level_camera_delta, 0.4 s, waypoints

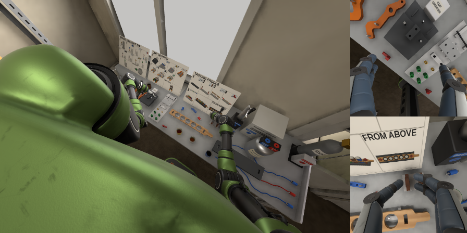R 339 864 424, 34 85 39, 80 -4 -60, 21, tips 0 -20 146, 12 19 146, -12 19 146. L -253 835 605, 0 100 5, 100 0 9, 126, tips 0 75 145, 12 -74 147, -12 -74 147. Base. Camera 990, 0 90 45, 100 0 0

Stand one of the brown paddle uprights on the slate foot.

R500513500501500499501t500500500i500500500m500500500 L500500500500500500500 B500500500
